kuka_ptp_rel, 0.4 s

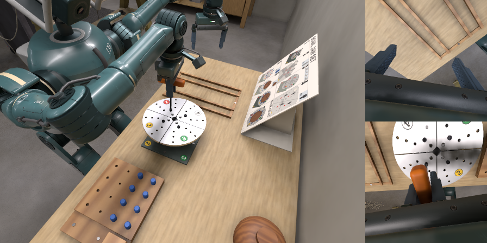R joints 114 10 -82 92 -66 100 -103, 372 27 195, 0 0 -100, 15 -99 0, 17. L joints 149 65 -125 105 -63 104 158, 381 349 203, 0 1 -100, -84 -54 -1, 106. Torso joints 256. Base. Camera 592 -429 617, -24 62 -75, 91 41 5

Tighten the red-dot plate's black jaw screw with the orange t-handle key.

R: PTP_REL {A1 4.34, A2 0.89, A3 -5.36, A4 0.78, A5 3.69, A6 -4.54, A7 36.64}
R: GRIP(0.0)
L: PTP_REL {A1 -0.04, A2 -0.08, A3 0.01, A4 -0.08, A5 0.02, A6 0.00, A7 -0.03}
